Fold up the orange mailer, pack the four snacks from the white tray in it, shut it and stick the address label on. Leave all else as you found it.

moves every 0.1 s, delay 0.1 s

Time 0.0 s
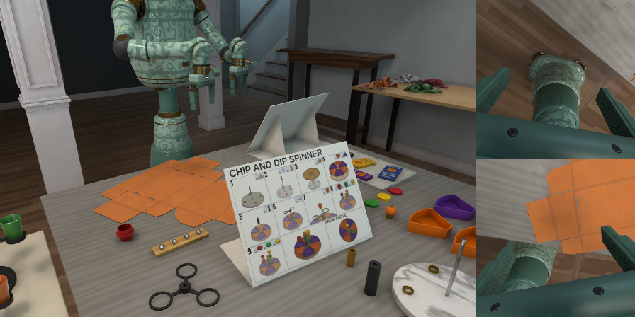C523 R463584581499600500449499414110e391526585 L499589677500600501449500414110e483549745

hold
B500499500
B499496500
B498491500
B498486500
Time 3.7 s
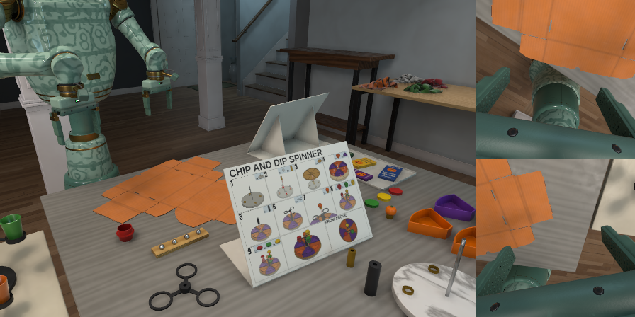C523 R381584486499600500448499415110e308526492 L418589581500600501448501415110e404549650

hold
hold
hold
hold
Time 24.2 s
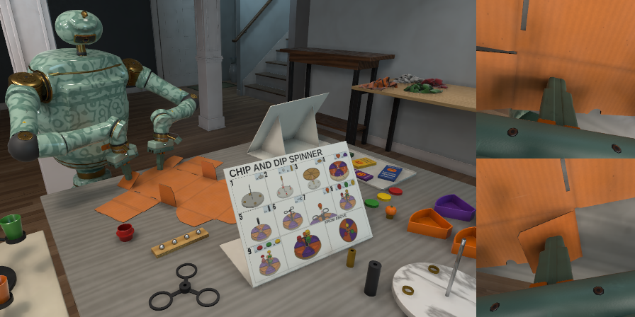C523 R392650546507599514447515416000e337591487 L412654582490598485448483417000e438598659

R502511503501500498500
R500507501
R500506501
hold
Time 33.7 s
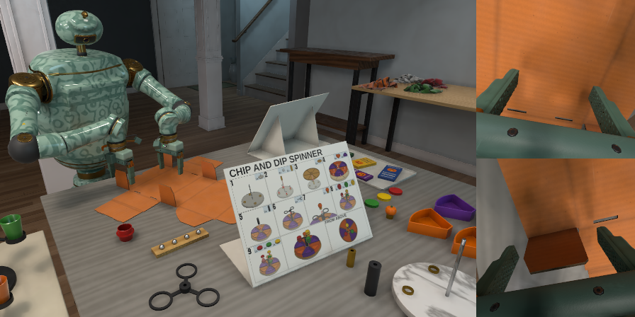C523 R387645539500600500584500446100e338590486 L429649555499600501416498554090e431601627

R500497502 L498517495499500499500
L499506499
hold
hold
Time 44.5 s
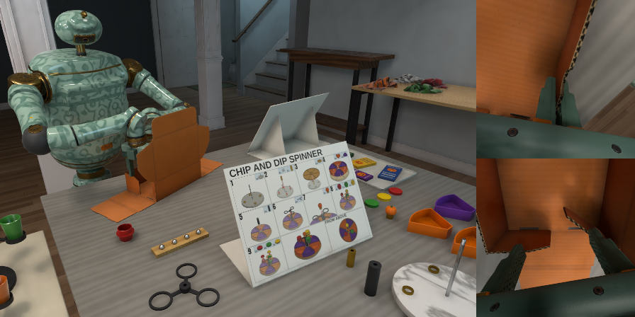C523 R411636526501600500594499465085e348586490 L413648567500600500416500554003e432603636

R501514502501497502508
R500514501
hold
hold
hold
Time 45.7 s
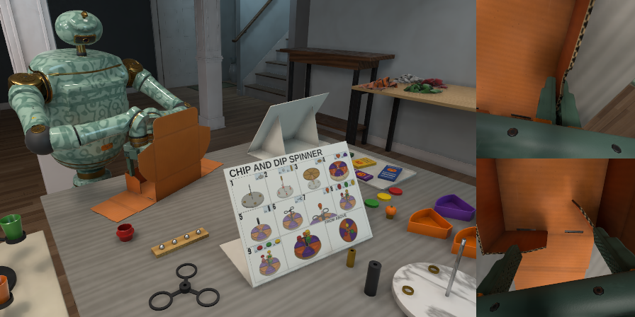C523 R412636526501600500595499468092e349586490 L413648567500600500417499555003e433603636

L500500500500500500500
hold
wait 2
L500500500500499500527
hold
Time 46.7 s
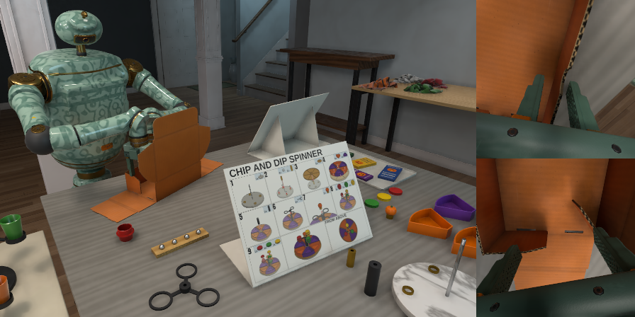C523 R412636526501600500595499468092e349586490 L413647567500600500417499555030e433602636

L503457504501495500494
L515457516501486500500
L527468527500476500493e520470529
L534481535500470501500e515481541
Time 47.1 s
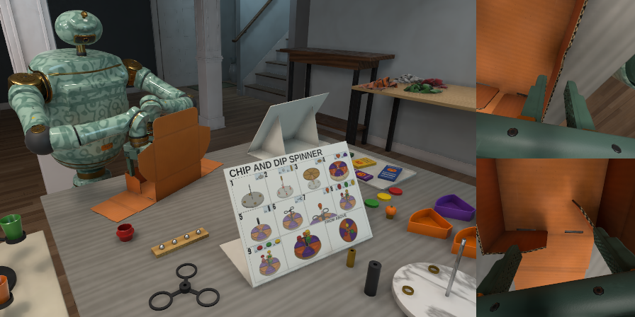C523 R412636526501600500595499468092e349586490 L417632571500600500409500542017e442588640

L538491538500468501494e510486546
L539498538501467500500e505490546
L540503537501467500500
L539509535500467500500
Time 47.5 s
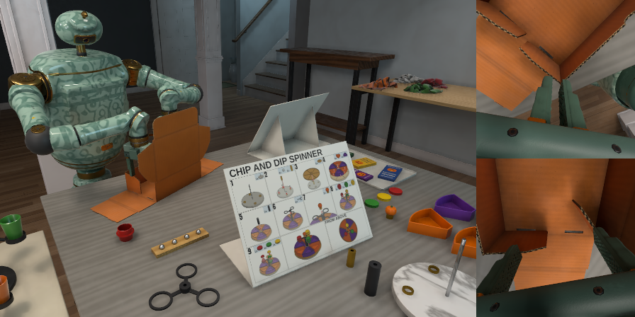C523 R412636526501600500595499468092e349586490 L432628587500600500400500497011e444584660

L540514533500467500496
L540518531501467500500
L540520530501467500495
L541521530500467500500
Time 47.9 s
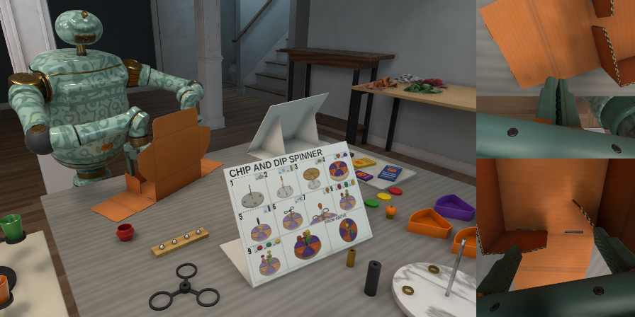C523 R412636526501600500595499468092e349586490 L449635601499600501413500450000e442584673

L539524529500469499500
L535536525500475499500
L528543518500483499500
L516530510500492499500e494516500
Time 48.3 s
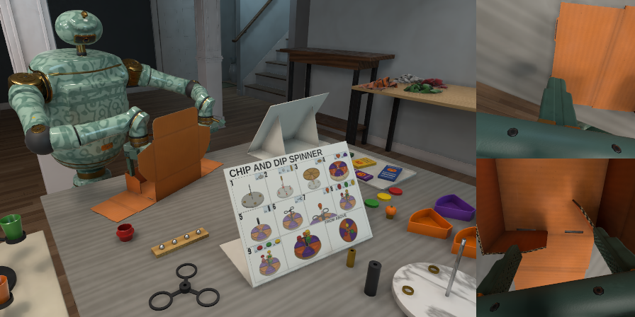C523 R412636526501600500595499468092e349586490 L465648612499600501440500420000e439587679

L505511502
L500501499
hold
hold
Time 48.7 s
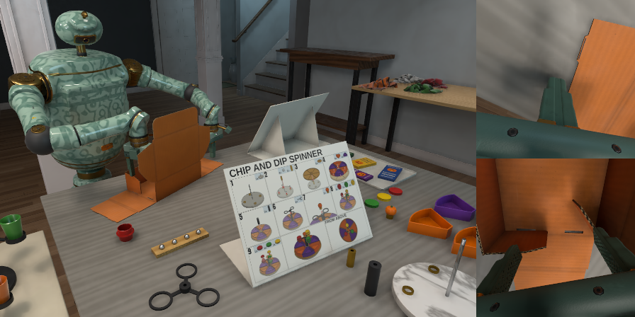C523 R412636526501600500595499468092e349586490 L467653614500600501444500417000e438589679

hold
L500501498
hold
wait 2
L500503498
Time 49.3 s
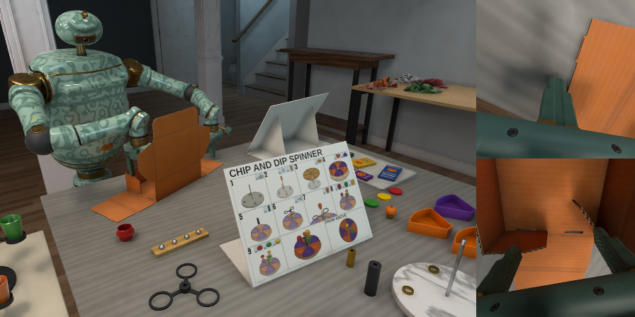C523 R412636526501600500595499468092e349586490 L467653613500600501444501417000e438590679

L500507497
L500508497
L499505498
L499503498
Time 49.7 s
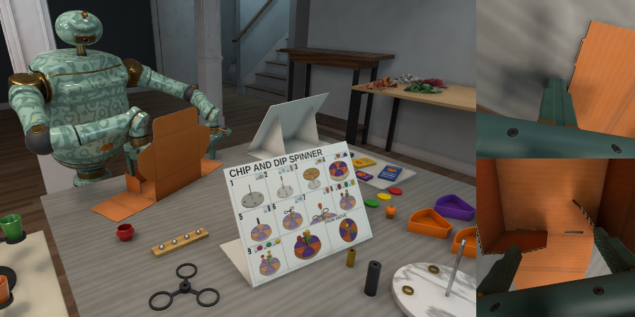C523 R412636526501600500595499468092e349586490 L467655612500600501444500417000e438591678

L498502497
L497502495
L496502494
L496501495
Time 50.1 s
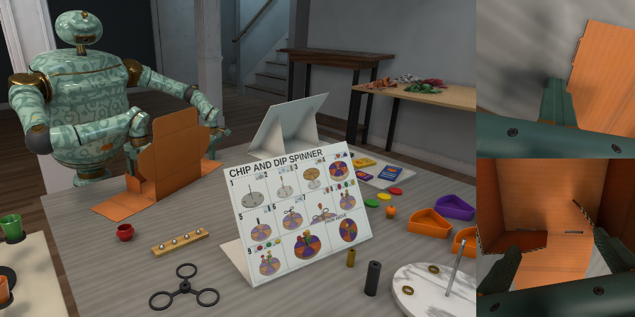C523 R412636526501600500595499468092e349586490 L467655611500600501444501417000e438591677

L497501496
hold
hold
L498496497499500501500
L497489495
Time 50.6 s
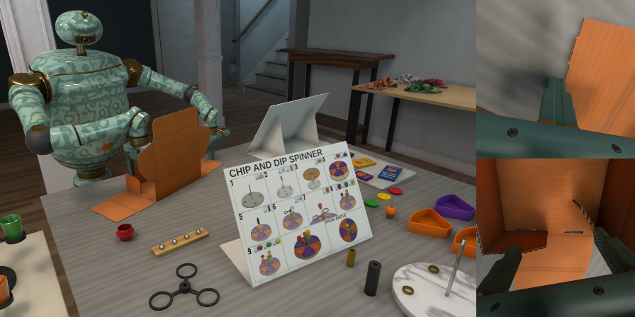C523 R412636526501600500595499468092e349586490 L466655611500600501444501417000e438591677

L496483494
L494480491498500501500
L492478488497500502500
L488476482495500504500
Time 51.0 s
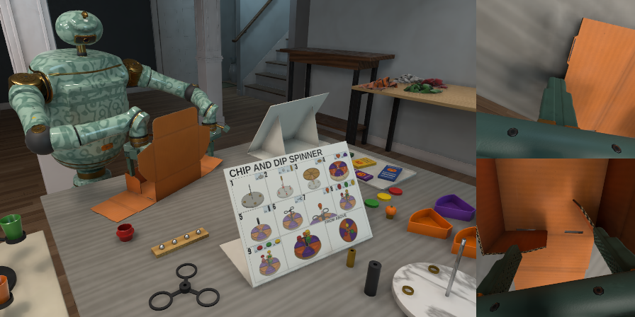C523 R412636526501600499595499468092e349586490 L465648610500600500444500417000e440587677

L482478473489500507500
L477483465483501511500
L476500464482501512500
L482513472486500509500
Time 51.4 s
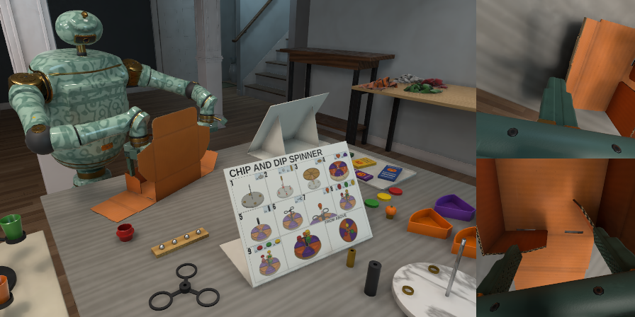C523 R412636526500600500595499468091e349586490 L458639599489598485444481419000e440588676

L491525486492500505500
L498527496
L499511499500500500500
L496488495501500499510
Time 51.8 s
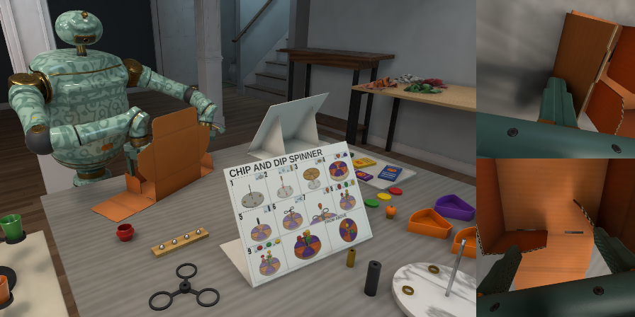C523 R412636526501600500595499468092e349586490 L455648595482595476446470422000e438593675

L493475490499500500507
L490472486496500502521
L489476483493500505500
L488481481491500507540
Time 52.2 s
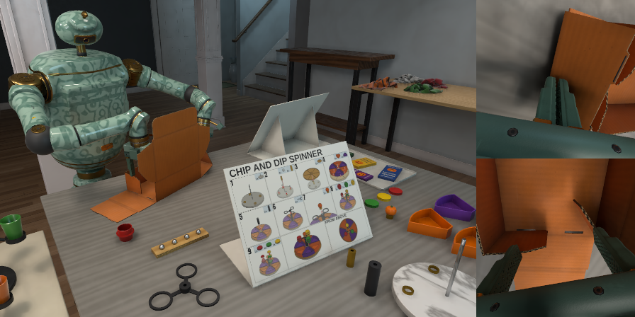C523 R412636526501600500595499468092e349586490 L452639591481594473446467422019e440590674

L488491481490500507530
L488500481490500506532
L489508482492500505500
L489512483493500505500
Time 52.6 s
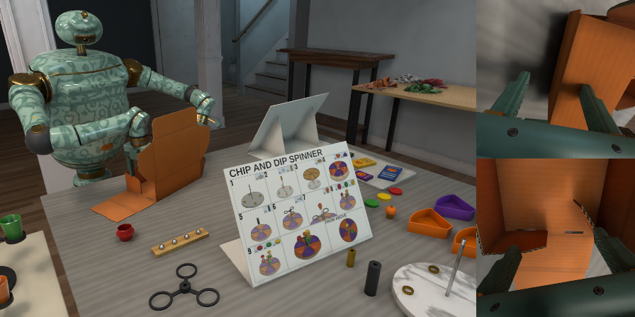C523 R412636526501600500595499468092e349586490 L447636583472588460450452428077e438593672

L490508485
L490500486499500501473
L490496486
L491497487501500498477
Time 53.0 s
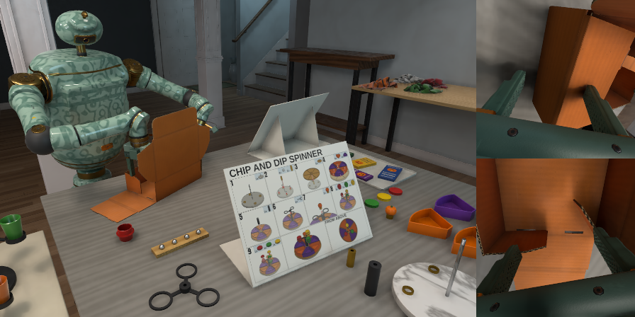C523 R412636526501600500595499468092e349586490 L443637577469584456452446431050e438595669

L495500492506499490500
L499503498511499481500e504496488
L499505499512498475500
L498506498511497474500
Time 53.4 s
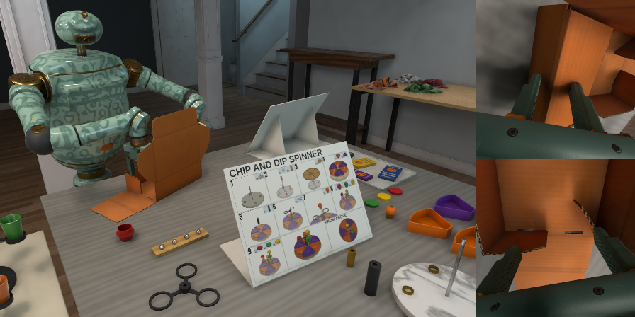C523 R412636526501600500595499468092e349586490 L441637574486592464445463426037e440594664

L499510498509496474500
L499513498508495475500
L500516499505496482500
L500518499503497488500
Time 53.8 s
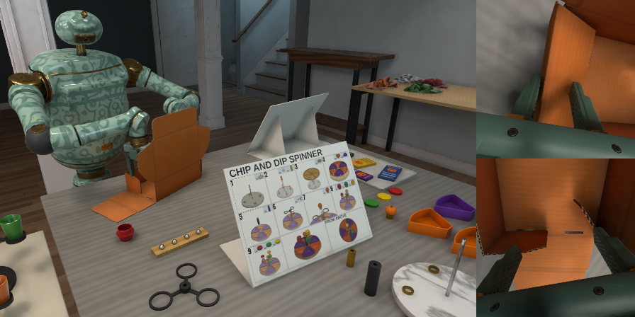C523 R412636526501600500595499468091e349586490 L440640573522594475441492419038e439596658

L501521500502498492500
L501520499501499495497
L502518499
L504516500
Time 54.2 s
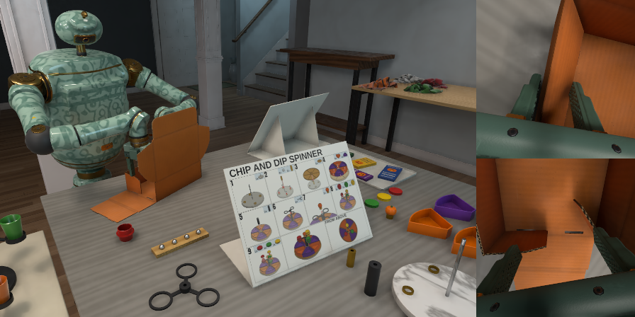C523 R412636526501600500595499468092e349586490 L440648572532592476443499418035e437600656

L505511502
L505506505501500499485
L505503507
L505503506
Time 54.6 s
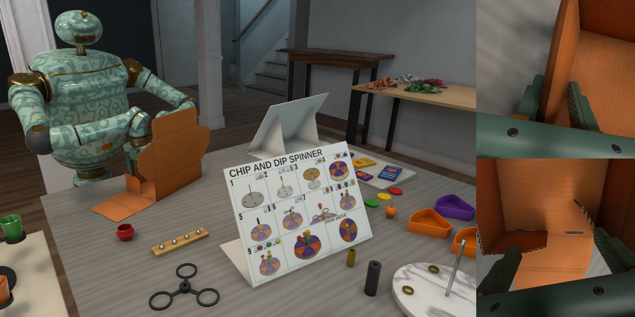C523 R412636526501600500595499468092e349586490 L441651573533592477443500418025e437600657

hold
L504502504
L504502504
hold
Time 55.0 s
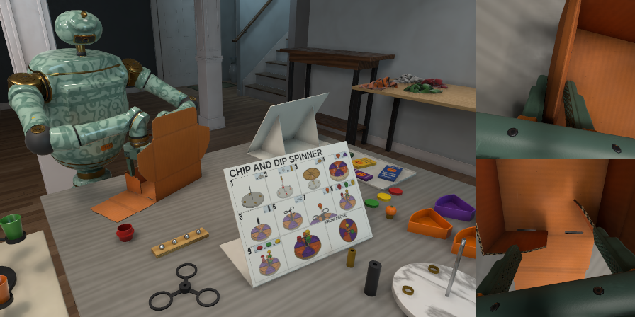C523 R412636526501600500595499468092e349586490 L442651573532592477443500418022e437600657

hold
hold
hold
L503503503500500499478
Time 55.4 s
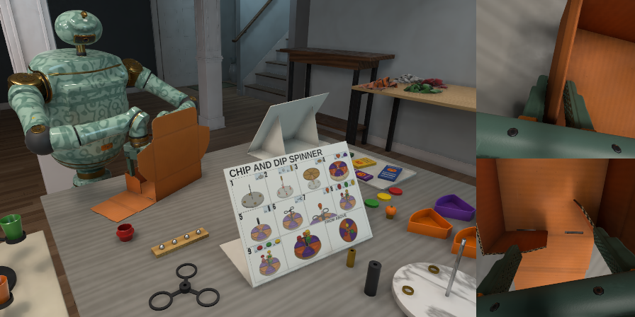C523 R412636526501600500595499468092e349586490 L442651574532592477443500418022e437600658

hold
hold
hold
L501502500499500500500
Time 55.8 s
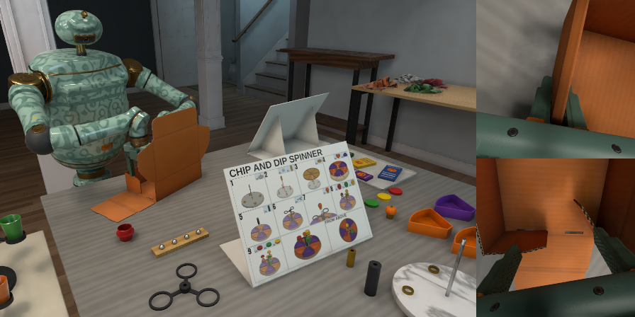C523 R412636526501600500595499468092e349586490 L442651574533592477443500418010e437600658

hold
hold
hold
hold
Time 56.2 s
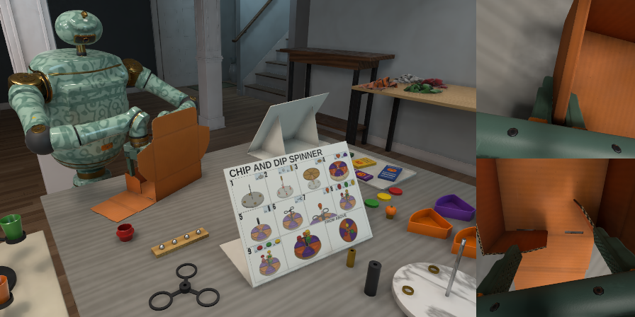C523 R412636526501600500595499468092e349586490 L442651575533592477443500418009e437600658

L501504499
L501507499
L501510499
L501512499
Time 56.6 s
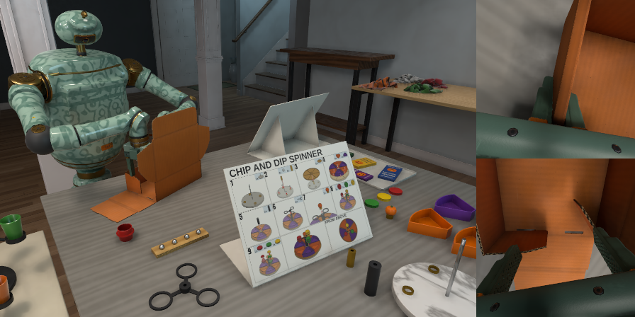C523 R412636526501600500595499468091e349586491 L442651575533592478443500418009e437600658

L501514499
L500515499
hold
L500515499
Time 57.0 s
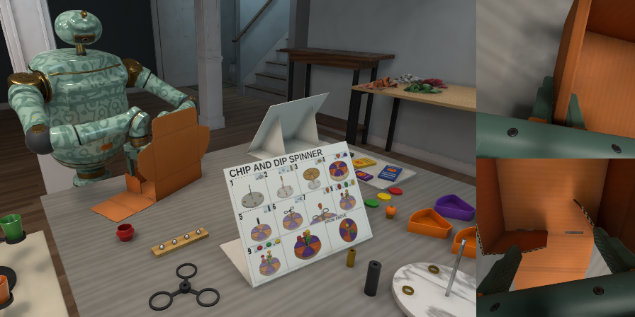C523 R412636526501600500595499468091e349586491 L443651575534591477443500418009e436601658

hold
hold
hold
L500515499500500501511
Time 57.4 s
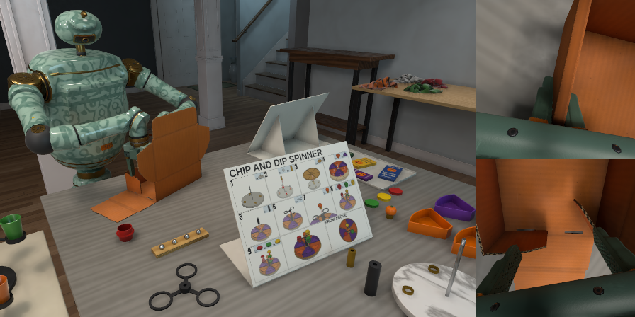C523 R412636526501600500595499468091e349586491 L443651575534591477443500417009e436601658

hold
hold
L502511499499500499500
L502511499
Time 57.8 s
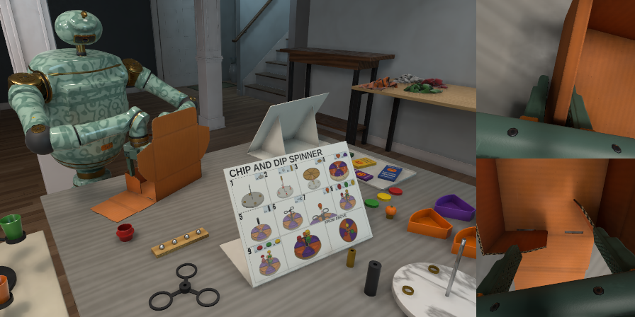C523 R412636526501600500595499468092e349586491 L442652575531592478443499418020e436601658

L502513500
L502514500
hold
L502514500
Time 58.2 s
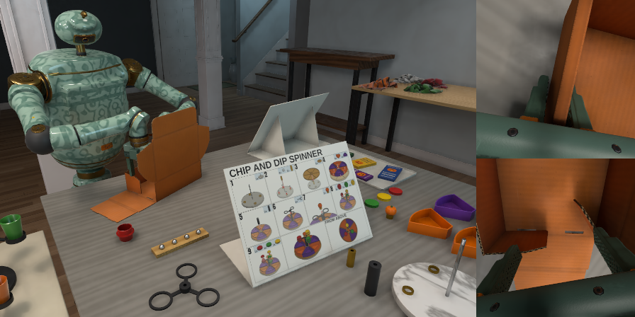C523 R412636526500600500595500468092e349586491 L442653575531592477443499418020e436601658

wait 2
L503513499499500497503
L503509499
L503505499
L503503499499500497497
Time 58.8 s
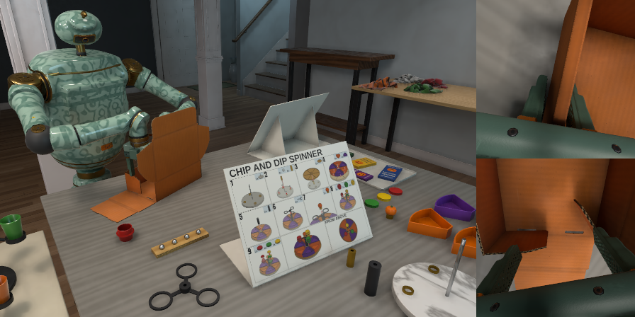C523 R412636526500600500595500468092e349586490 L442652575531593478443499418023e436601658

L503503499499500497477
L502503499
L501503499
L501502499
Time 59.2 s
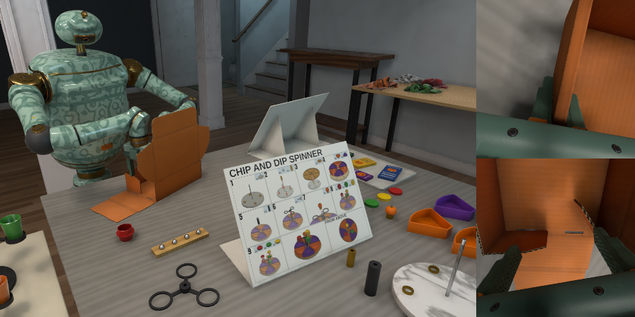C523 R412636526500600500595499468092e349586490 L442652575532592478443500418009e436601658

hold
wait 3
L501502498498500498506
L501505498
L501508499
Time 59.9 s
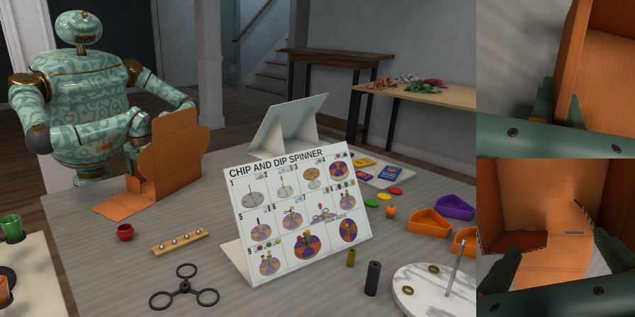C523 R412636526500600500595499468092e349586490 L442652575532592478443500418009e436601658

L501511499
L501513499
L501514499499500499500
L501514499
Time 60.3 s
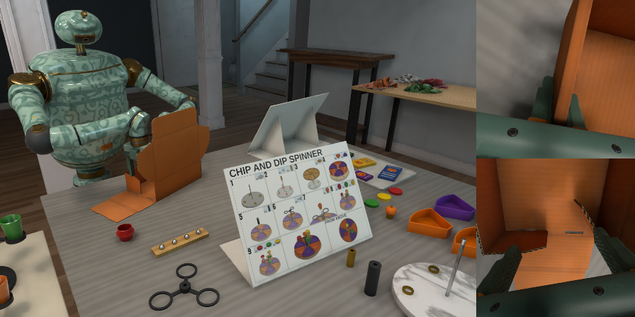C523 R412636526501600500595499468092e349586491 L442652575532592477443500418010e436601658

L501515499
hold
hold
L501515499
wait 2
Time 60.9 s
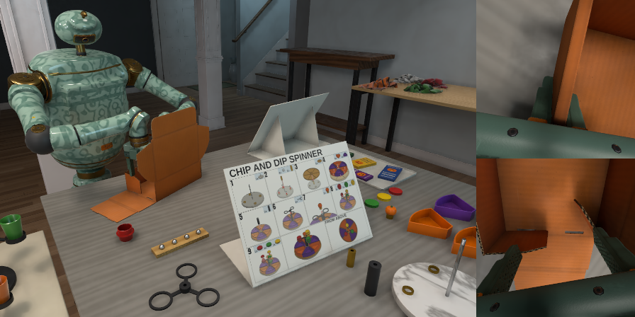C523 R412636526500600500595500468091e349586491 L442652575532592478443500418010e436601658

L501515499499500499511
hold
hold
hold
hold
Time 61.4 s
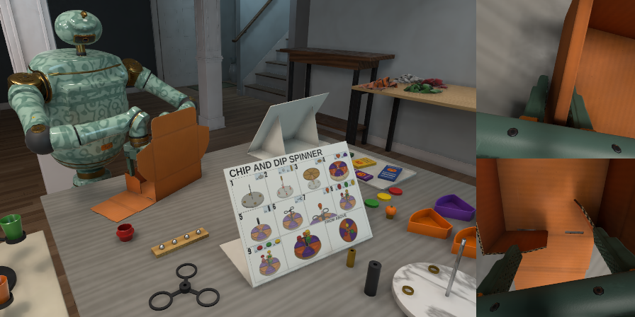C523 R412636526500600500595500468091e349586491 L442653575531592478443499418021e436601658

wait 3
L503515499
hold
hold
R493502494500509501491
R487492487500518502475
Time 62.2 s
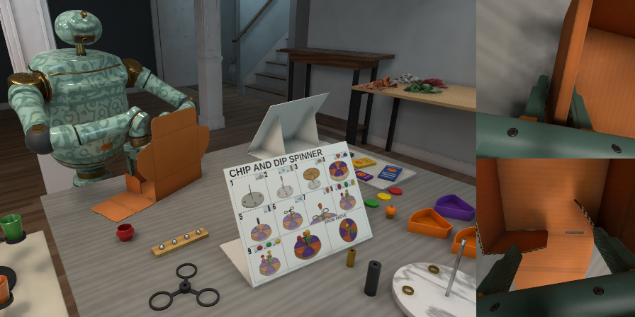C523 R411636526500600500593500464083e348585490 L442653575530593478443499418021e436601658

R484491481501525501500
R484494480501529501484
R483500478500531501500
R483501477500531501486
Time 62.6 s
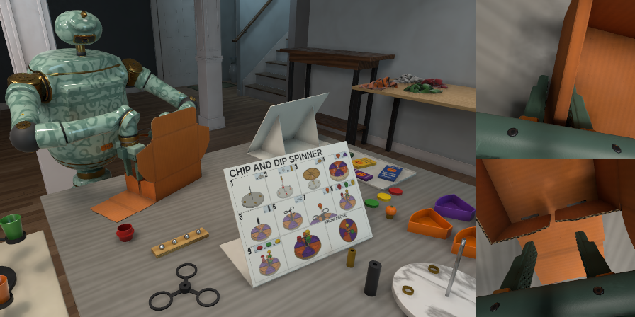C523 R404633518499600500572500430050e340580483 L442653574531593477443499418021e436601658

R483502478500530501500
R484503478500530501489
R484506478500530501500
R484508478500530501493
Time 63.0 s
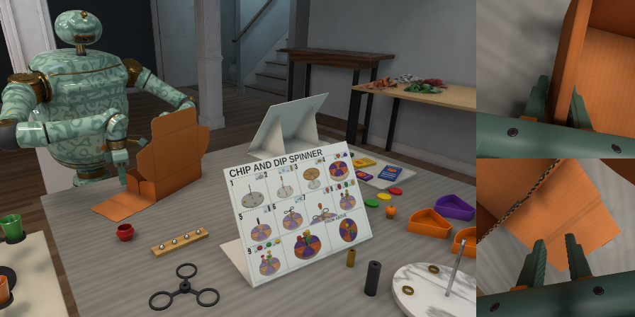C523 R396634508499600500535500406025e331578479 L442653574531593477443499418021e436601658

R485510477500530501500
R486512477500530501493
R486513478500530500500e480504496
R486513477499530500496
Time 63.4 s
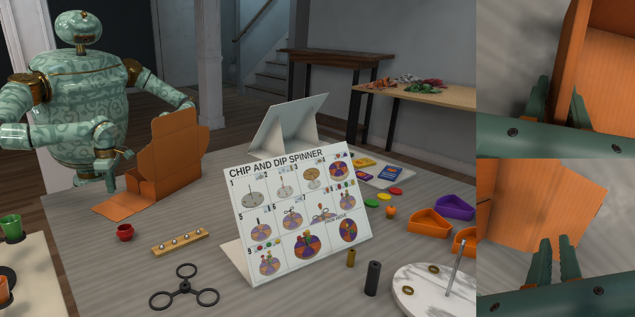C523 R389638499499600500491500400011e322578476 L442653574531593477443499418021e436601658

R486514477500530500500
R487516478500529500495 L503515500
R487528480500525501500
R489536482500519501500
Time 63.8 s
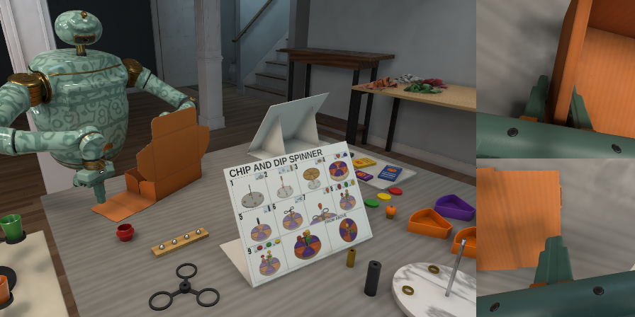C523 R383646490499600500451500413000e314579475 L442653574531593478443499418021e436601658

R493527489500510500500
R498511496
R501502500499500500500
hold
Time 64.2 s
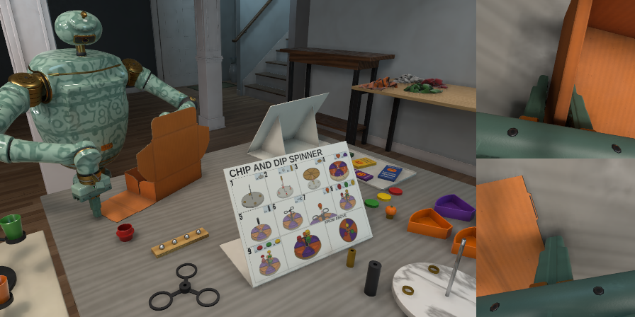C523 R381653487499600500444499417000e312581476 L442653574530593478443499418021e436601658

R501500500500500500500
R501501500
R502505500
R502508500500500499500
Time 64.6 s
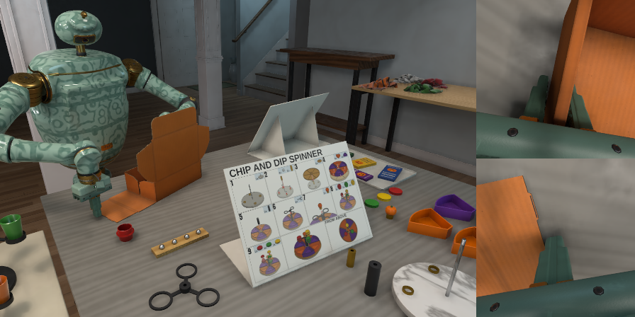C523 R381653487499600500443499418000e312582476 L442653574530593478443499418021e436601658

R502507500
hold
R503503502
R504503504
